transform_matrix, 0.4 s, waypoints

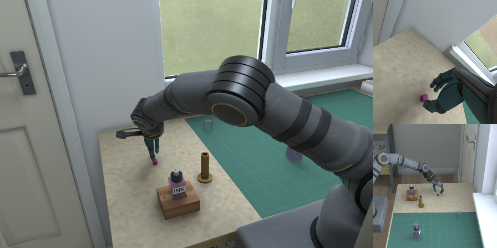R 544 264 40, 0 0 -100, 93 -37 0, 28, tips 12 19 104, 20 60 105, 5 60 105. Base. Camera -165 405 518, 83 -30 -47, -35 -94 -3
matrix: 0.368 0.930 -0.003 0.544 0.930 -0.368 -0.001 0.264 -0.002 -0.002 -1.000 0.040; gripper: 0.028; thumb: 0.012 0.019 0.104; index: 0.020 0.060 0.105; middle: 0.005 0.060 0.105
base: 0.000 0.000 0.000

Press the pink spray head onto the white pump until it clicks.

matrix: 0.113 0.994 -0.003 0.544 0.994 -0.113 0.000 0.264 -0.001 -0.003 -1.000 0.018; gripper: 0.021; thumb: 0.012 0.022 0.104; index: 0.020 0.055 0.105; middle: 0.005 0.055 0.105
